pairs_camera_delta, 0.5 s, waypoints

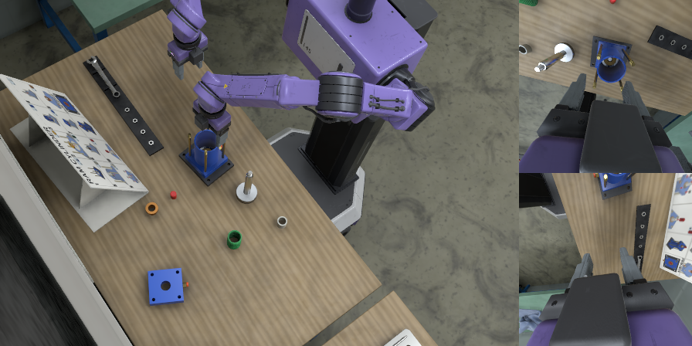R -192 -284 1677, -8 41 91, -77 55 -32, 52. L -130 -111 1664, -9 41 91, -69 -69 24, 69. Base. Camera 1688, 9 -41 -91

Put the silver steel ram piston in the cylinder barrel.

R: position x=+0 y=+0 z=+0 rotation rx=+0.0 ry=+0.0 rz=+0.0 | L: position x=+96 y=+75 z=-31 rotation rx=+0.0 ry=+0.4 rz=-0.1 grip=-24 | base forward=+0 left=+0 turn_left=+0.0
